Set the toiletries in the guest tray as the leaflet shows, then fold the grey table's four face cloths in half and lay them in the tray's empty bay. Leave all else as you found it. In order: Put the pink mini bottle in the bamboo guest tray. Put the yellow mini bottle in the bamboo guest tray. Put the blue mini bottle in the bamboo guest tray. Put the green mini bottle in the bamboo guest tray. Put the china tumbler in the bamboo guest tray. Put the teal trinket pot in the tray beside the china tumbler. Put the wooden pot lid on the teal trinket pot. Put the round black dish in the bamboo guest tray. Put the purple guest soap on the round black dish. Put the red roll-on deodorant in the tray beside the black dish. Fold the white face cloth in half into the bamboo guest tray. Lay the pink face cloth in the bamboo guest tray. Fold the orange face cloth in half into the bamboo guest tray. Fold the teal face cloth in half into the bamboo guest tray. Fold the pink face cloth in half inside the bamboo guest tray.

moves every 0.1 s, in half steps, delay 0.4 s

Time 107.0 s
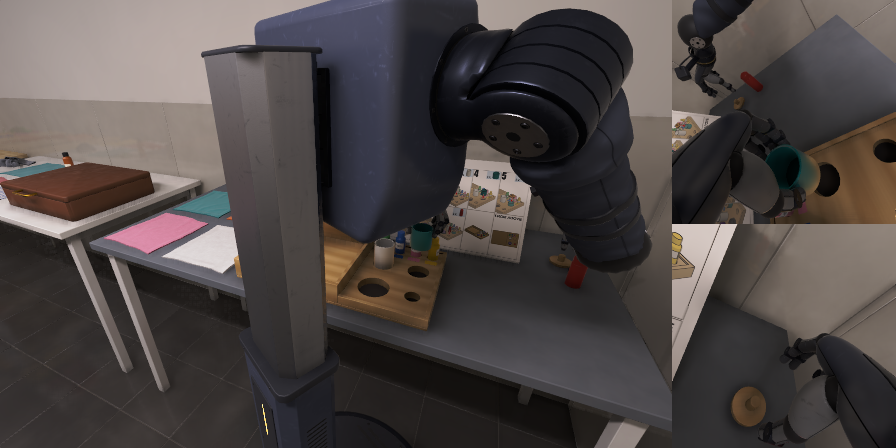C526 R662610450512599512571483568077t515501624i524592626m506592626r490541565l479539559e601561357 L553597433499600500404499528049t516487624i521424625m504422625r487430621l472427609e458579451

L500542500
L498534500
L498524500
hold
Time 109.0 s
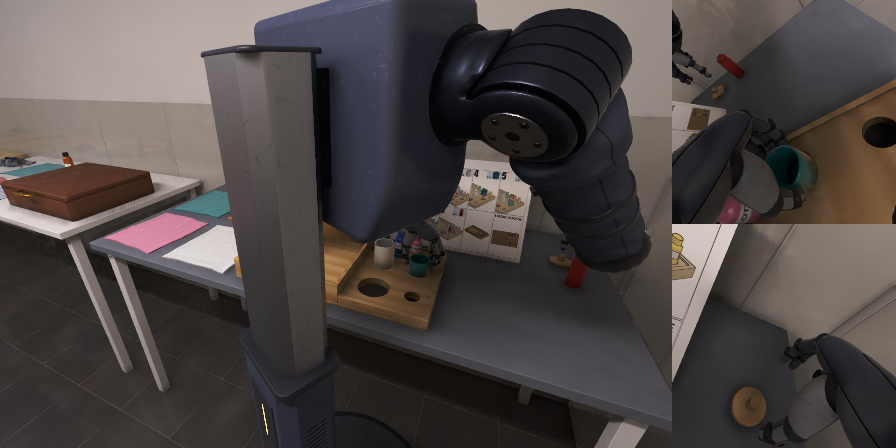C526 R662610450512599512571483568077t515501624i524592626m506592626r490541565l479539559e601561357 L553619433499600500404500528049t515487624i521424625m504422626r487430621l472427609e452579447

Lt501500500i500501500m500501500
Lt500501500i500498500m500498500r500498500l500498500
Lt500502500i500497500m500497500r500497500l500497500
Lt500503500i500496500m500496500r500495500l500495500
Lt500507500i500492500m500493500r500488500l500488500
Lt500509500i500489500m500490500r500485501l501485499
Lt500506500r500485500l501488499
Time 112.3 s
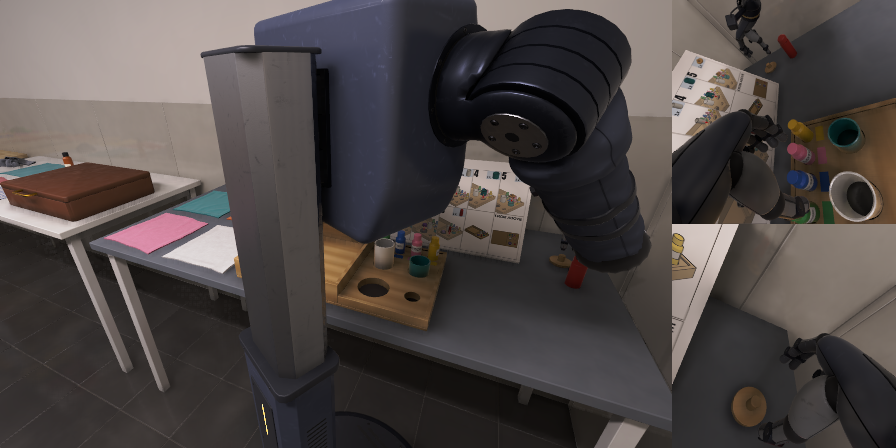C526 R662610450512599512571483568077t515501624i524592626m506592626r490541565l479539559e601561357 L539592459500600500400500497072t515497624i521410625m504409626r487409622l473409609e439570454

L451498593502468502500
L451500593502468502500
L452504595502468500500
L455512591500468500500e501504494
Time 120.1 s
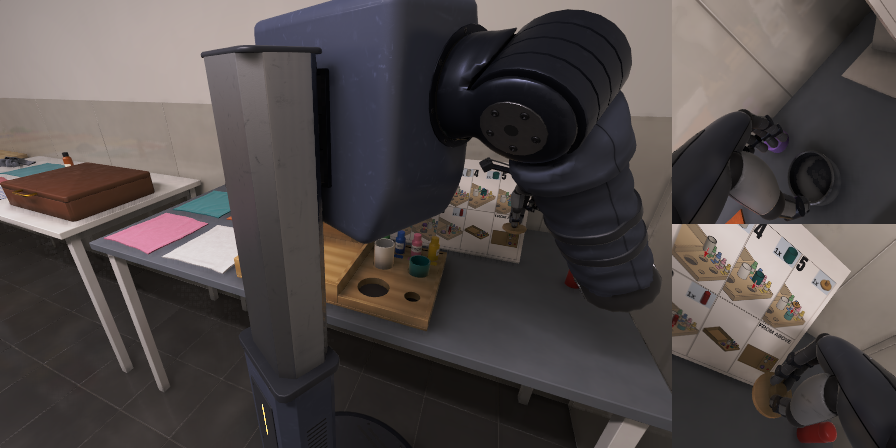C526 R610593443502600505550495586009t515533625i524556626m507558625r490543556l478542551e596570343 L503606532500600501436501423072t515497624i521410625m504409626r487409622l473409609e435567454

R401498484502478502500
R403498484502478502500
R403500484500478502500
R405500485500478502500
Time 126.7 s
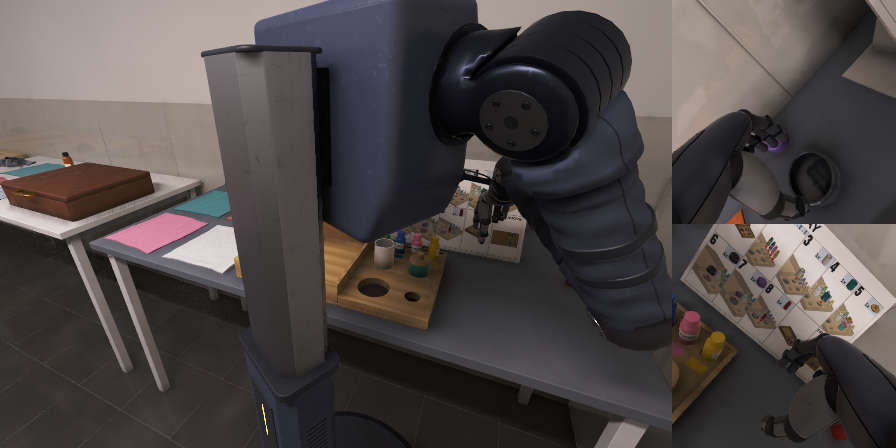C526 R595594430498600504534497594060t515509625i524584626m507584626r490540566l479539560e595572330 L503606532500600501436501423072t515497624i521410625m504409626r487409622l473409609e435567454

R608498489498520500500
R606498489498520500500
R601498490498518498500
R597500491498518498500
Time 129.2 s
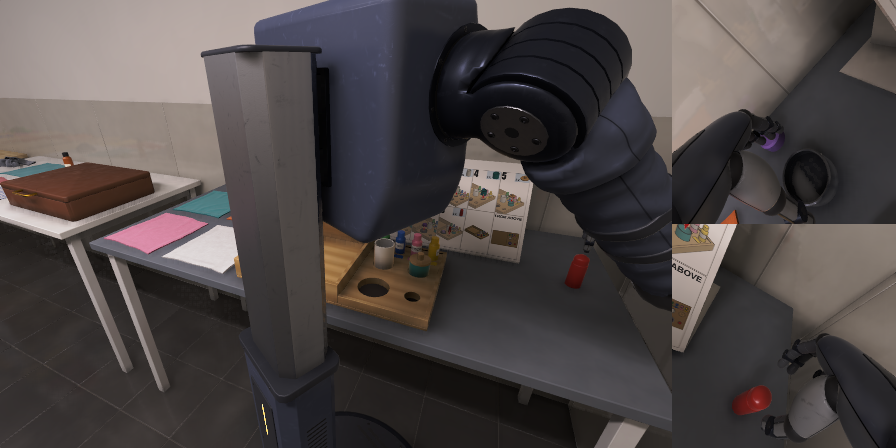C526 R656599425500600500564500577060t515509625i524584626m507584626r490540566l479539560e607561334 L504611532500600501436501423096t515511623i521395624m504395626r487395622l473398604e436568453

hold
hold
L500500500
hold
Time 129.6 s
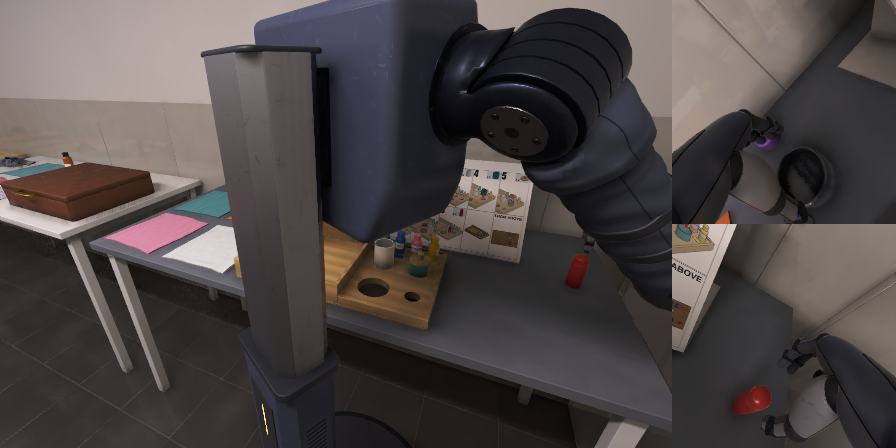C526 R656599425500600500564500577060t515509625i524584626m507584626r490540566l479539560e607561334 L504615532500600501436501423096t515511623i521395624m504394626r487394622l472397603e437569452

L500502500
L500508500
L500518500
L500526500
L500528500
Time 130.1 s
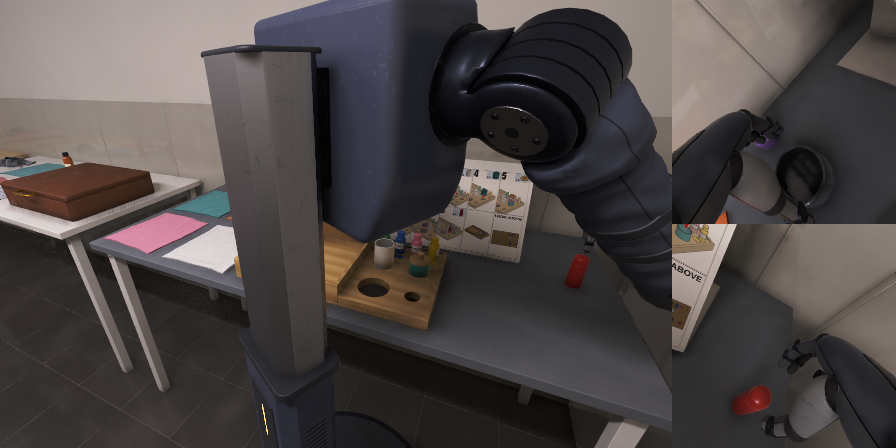C526 R656599425500600500564500577060t515509625i524584626m507584626r490540566l479539560e607561334 L504616532500600501436501423096t515511623i521395624m504394626r487394622l472397603e437569452

L500526500
L500522500
L500512500
hold
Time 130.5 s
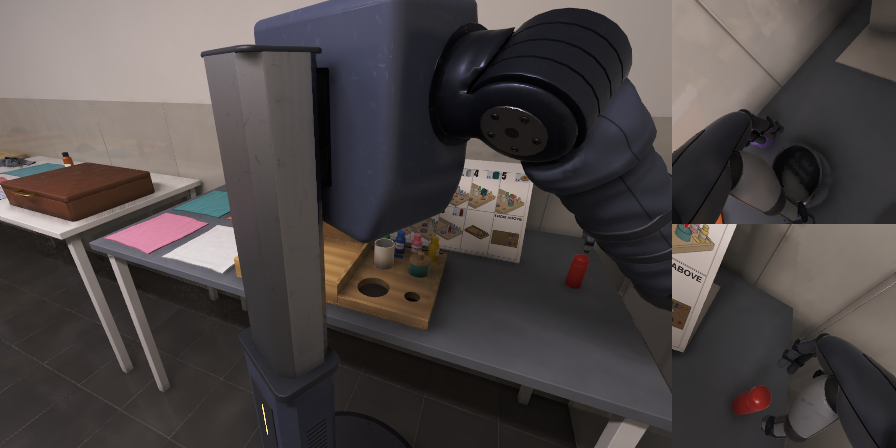C526 R656599425500600500564500577060t515509625i524584626m507584626r490540566l479539560e607561334 L504620532501600500436501423096t515511623i521395624m504394626r487394622l472397603e438570452

hold
Lt500493501i500506501m500503499r500504500l500503502
Lt500492501i500507501m500504499r500505500
Lt500492501i500507501m500504500l500503502
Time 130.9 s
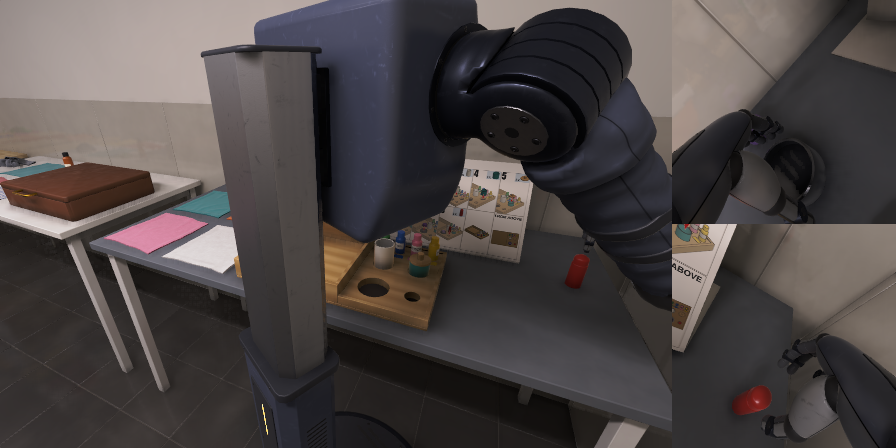C526 R656599425500600500564500577060t515509625i524584626m507584626r490540566l479539560e607561334 L504624532500600501436501423096t515511623i521395624m504395626r487394622l472397603e439571451

Lt500495500i500505500m500505500r500505500l500503502
Lt500495500i500504500m500506500r500505500l500503502
Li500504500r500505500l500504502
Lt499500500i500504500m500505500r500505500
Li500504500m500505500r500505500l500505502
Li500504500m500505500r500505500
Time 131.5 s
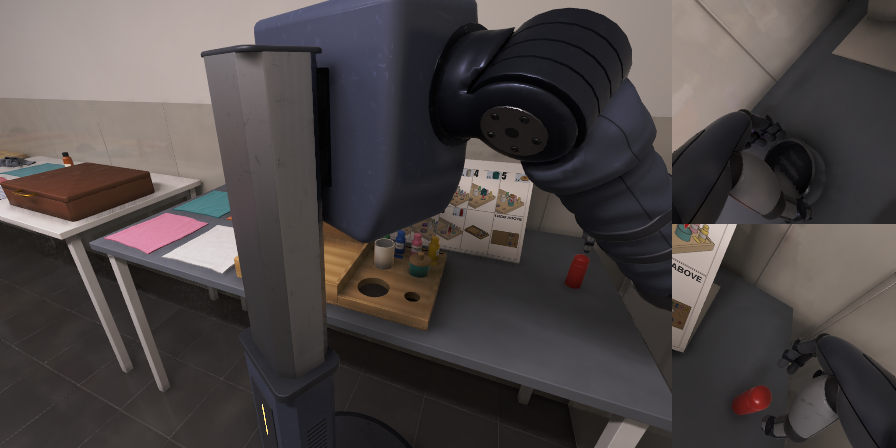C526 R656599425500600500564500577060t515509625i524584626m507584626r490540566l479539560e607561334 L504624532500600501436501423084t516502624i521404626m504400625r487401622l472401605e439571451

Li500504500m500505500r500505500
Li500504500m500505500r500505500l500506501
Li500499500m500505500r500505500l500508501
Lt500498500i501500500m501500500r500504500l500504501
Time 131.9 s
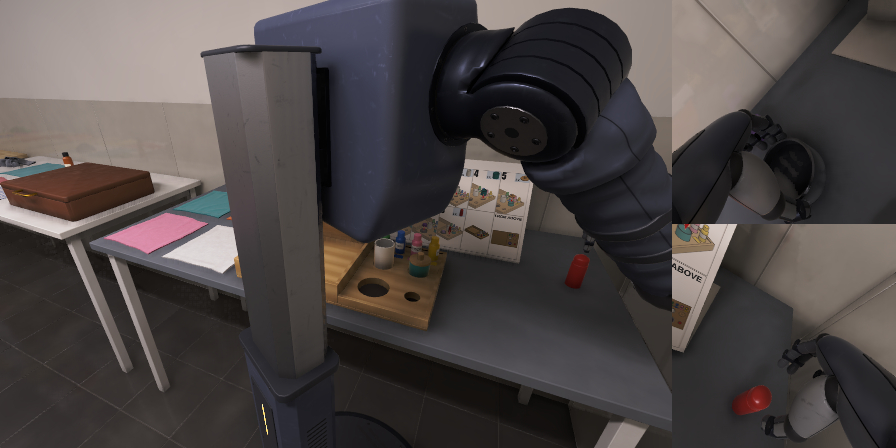C526 R656599425500600500564500577060t515509625i524584626m507584626r490540566l479539560e607561334 L504624532501600501436501423078t515502624i521409626m504407625r487407622l472406607e439571451

Lt500490501i500503500m500501500r500503500
Lt501482501i500508500m500503500
Lt501478501i500511500m500506500
hold
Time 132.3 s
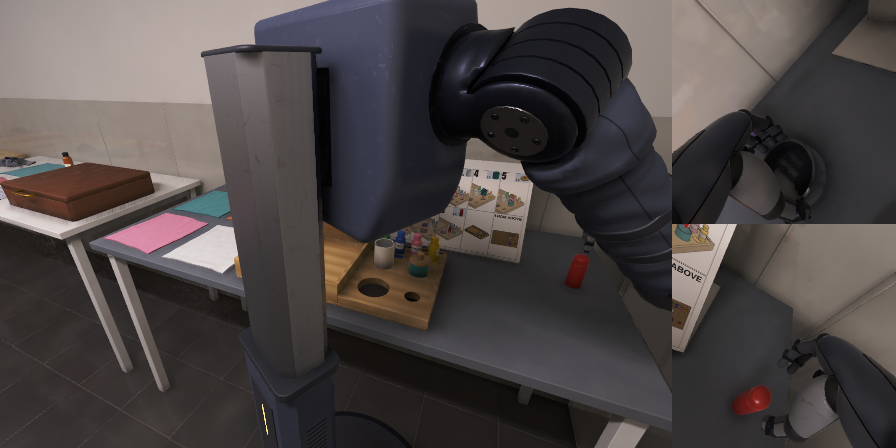C526 R656599425500600500564500577060t515509625i524584626m507584626r490540566l479539560e607561334 L504624532501600501436501423076t515502624i521411626m504411625r487413622l472414609e439571451

L500500500t500480500i500512500m500508500r500502500l500501500
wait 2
R500496500 L500496500i499511500r500503500
R500484500e502482498 L500484500e502486498
R500468500e502464498 L500468500e502468498
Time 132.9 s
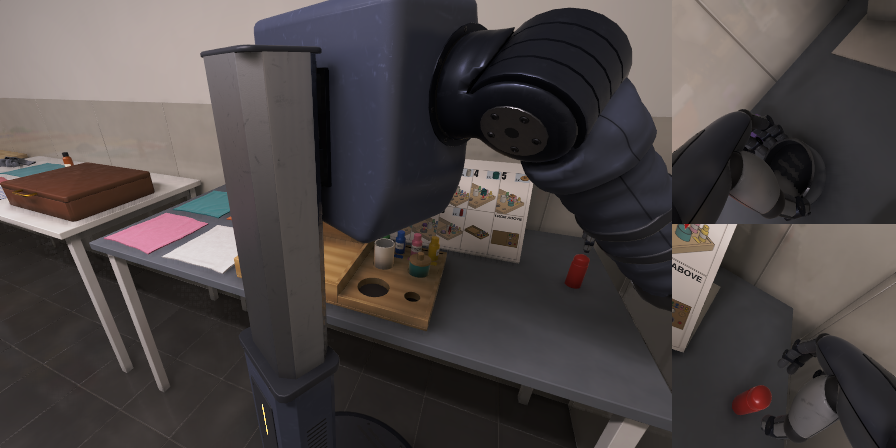C526 R656599425500600500564500577060t515509625i524584626m507584626r490540566l479539560e607561334 L504624532500600501436501423072t516499625i522412626m504411626r487416622l472414609e439571451

R500452500e502454500 L500452500e502456500
R498446498e502454500 L500442498e498454502
R498448498e502456500 L500444498e497454504
R500456500e500456500 L500452500e500456502
R500458500e500456500 L500456500e502456500
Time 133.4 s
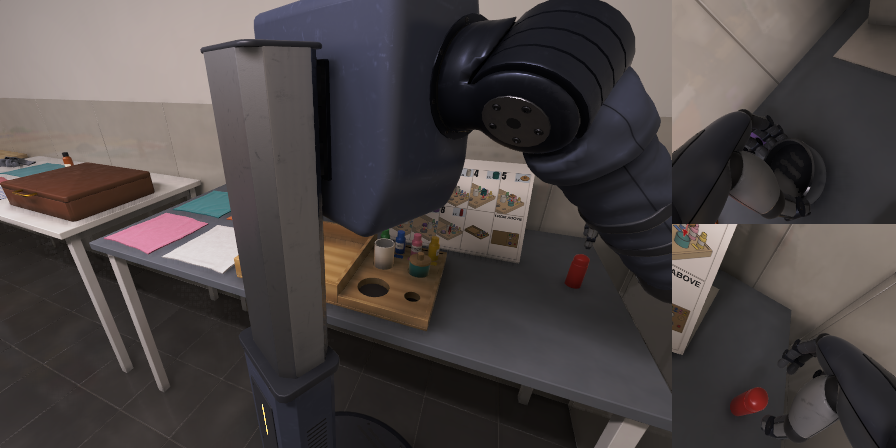C526 R656594426500600500564500577060t515509625i524584626m507584626r490540566l479539560e607555334 L504619532500600501436501423072t516499625i521412626m504411626r487416622l472414609e439565451

R500458500e500456500 L500456500t499480500m501507499r501503500e502456500
R500462498e498458500 L500460498e502458500
R500474498e498464500 L500472498e504462501
R500488500
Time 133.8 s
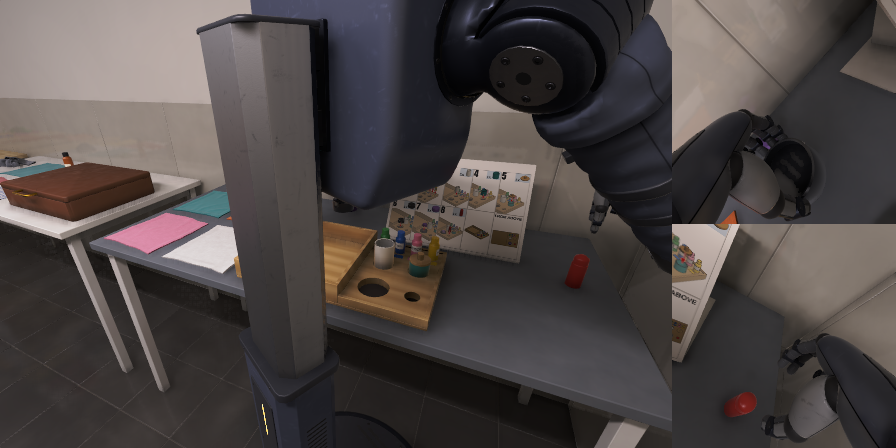C526 R656583425500600500564500577060t515509625i524584626m507584626r490540566l479539560e608545334 L504607532500600501436501423072t516499625i521412626m504411626r487416622l472414609e439556451

hold
L500498500
hold
hold
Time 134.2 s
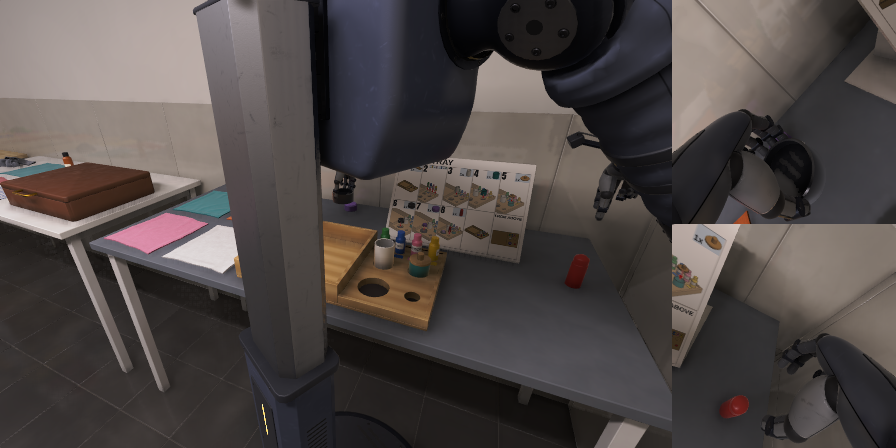C526 R656577425500600500564500577060t515509625i524584626m507584626r490540566l479539560e607538334 L504601532500600501436501423072t515499625i521412626m504411625r487416622l472414609e439548451

L498498489
L498498477500502500500
L497498461500506500500
L496498446500508500500
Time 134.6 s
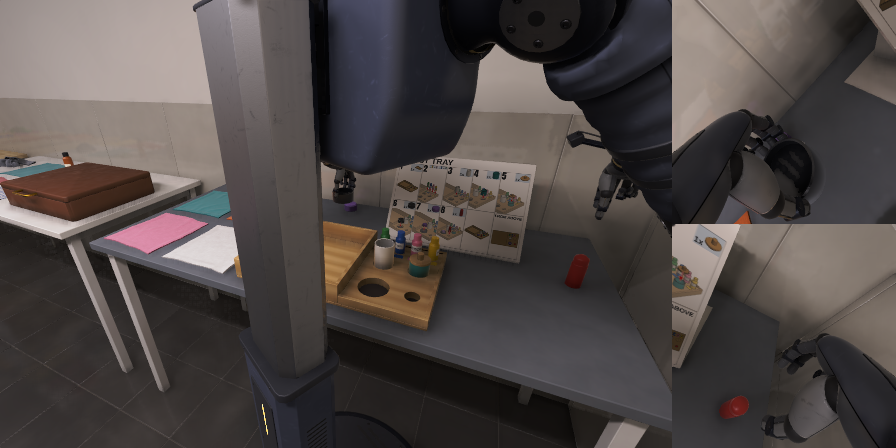C526 R656577426500600500564500577060t515509625i524584626m507584626r490540566l479539560e607538334 L504602532500600501436501423072t515499625i521412626m504411625r487416622l472414609e439549451

L494498430500512500500
R498498498 L495498418500514502500
L494498409498514502500
L493498407498514500500
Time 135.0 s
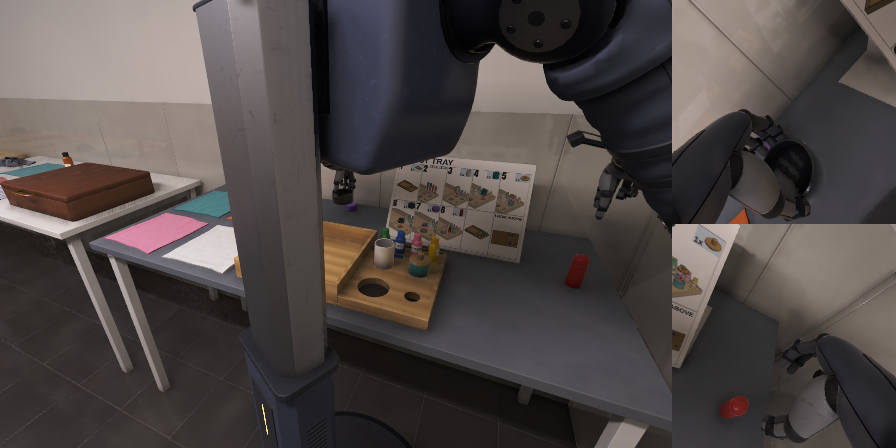C526 R656577426500600500564500577060t515509625i524584626m507584626r490540566l479539560e607538334 L503601525500600501434501425072t515499625i521412626m504411625r487416622l472414609e435549446

R500500500 L493500407500514500500
L493500407500514500500
L493500407498516500500
L493500407498516500500
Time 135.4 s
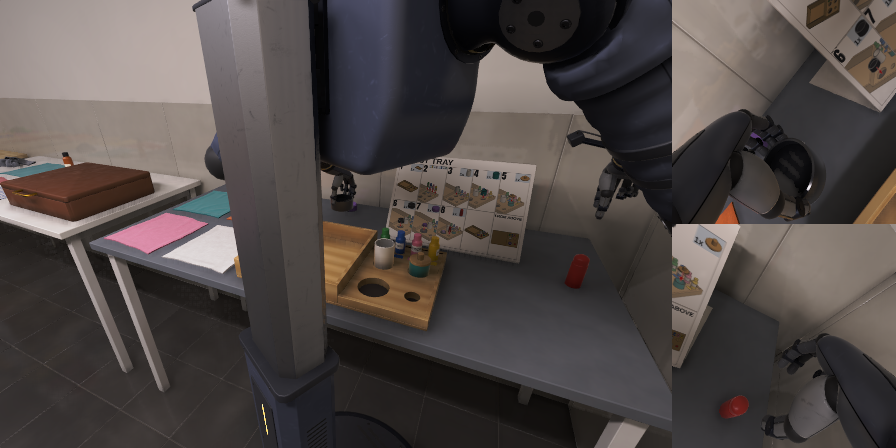C526 R656577425500600500564500577060t515509625i524584626m507584626r490540566l479539560e607538334 L502601509500600500427500431072t515499625i521412626m504411625r487416622l472414609e427546434

L493498407500514500500
L493498407500514500500
L493500407498516500500
L493500407498516500500
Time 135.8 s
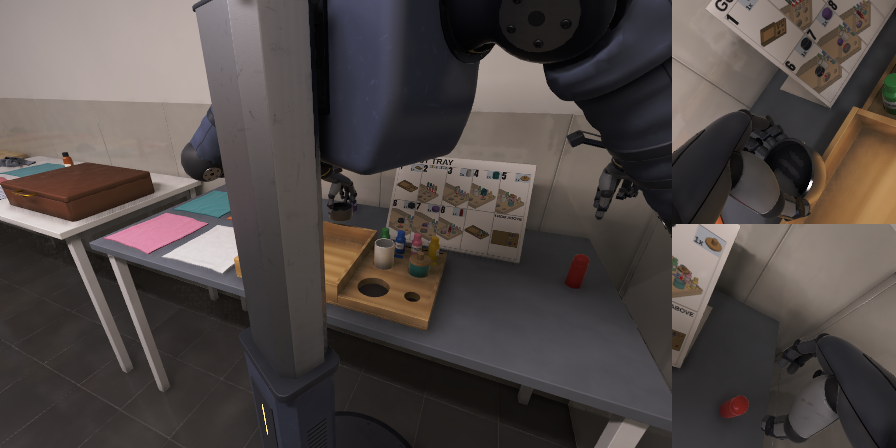C526 R656577425500600500564500577060t515509625i524584626m507584626r490540566l479539560e607538334 L501602486500600500419500441072t515499625i521412626m504411625r487416622l472414609e420542422

L493500407498514500500
L493500407500514502500e486466441
L497500406500514502500e490468441
L505498407498514500500e493470448
